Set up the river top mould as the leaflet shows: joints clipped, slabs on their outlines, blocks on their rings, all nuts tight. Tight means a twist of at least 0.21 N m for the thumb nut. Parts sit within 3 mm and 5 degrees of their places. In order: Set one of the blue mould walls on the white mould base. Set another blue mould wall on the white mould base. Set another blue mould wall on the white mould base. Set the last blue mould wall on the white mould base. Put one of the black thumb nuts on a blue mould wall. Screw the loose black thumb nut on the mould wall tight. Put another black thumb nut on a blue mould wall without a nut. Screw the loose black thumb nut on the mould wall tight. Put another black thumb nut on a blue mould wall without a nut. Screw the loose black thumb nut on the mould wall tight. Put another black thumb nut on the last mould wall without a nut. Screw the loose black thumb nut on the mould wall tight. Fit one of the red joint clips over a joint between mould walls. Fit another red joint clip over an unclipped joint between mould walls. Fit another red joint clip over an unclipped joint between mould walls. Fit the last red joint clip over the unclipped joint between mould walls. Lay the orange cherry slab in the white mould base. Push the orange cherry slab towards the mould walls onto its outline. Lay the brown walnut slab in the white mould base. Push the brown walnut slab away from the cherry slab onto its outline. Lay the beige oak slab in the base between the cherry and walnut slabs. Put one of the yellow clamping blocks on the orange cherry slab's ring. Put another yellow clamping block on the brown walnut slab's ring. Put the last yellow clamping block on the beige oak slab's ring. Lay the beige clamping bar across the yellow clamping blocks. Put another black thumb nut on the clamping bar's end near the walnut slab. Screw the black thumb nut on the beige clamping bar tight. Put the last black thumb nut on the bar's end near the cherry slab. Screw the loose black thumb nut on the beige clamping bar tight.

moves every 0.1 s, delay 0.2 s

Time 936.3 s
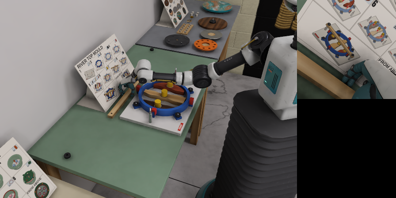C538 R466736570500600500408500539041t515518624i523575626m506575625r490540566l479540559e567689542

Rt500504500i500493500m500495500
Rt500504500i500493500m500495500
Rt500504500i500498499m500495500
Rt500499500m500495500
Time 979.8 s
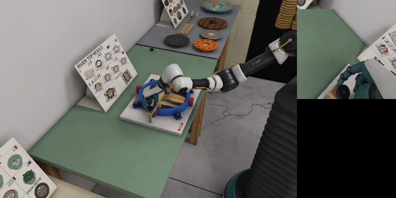C538 R499710507500600500401500514005t499533624i531561625m506544570r490542562l478541556e596688530

Rt511508499i494490497
R502499500t511508499
Rt511508498i493490496
Rt512508498i493490496
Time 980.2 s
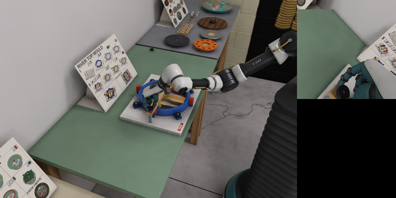C538 R499710507500600500401500514005t502533624i528561626m506544570r490542562l478541556e596688530

Rt513509497i492490496
Rt513510497i493489496
Rt512512496i494488495
Rt510513496i496487496
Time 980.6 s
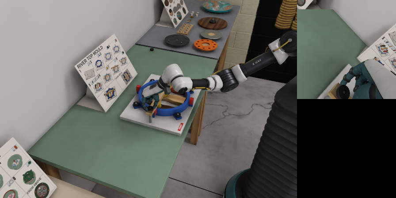C538 R499710508500600500401500514011t508529624i520565626m506544570r490542562l478541556e596688530

Rt505500499i497499499
Rt503497500i499502500
Rt502495500i500504500
Rt499497500i502503500
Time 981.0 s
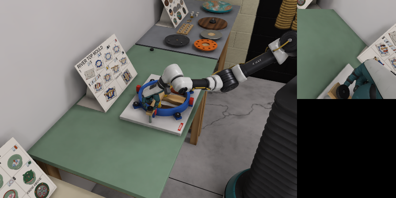C538 R499711508500600500401500514015t514526624i515568626m506544570r490542562l478541556e596688530

Rt493499500i508500500
Rt486503500i513496500
Rt485507500i515493500
Rt490508500i509492500
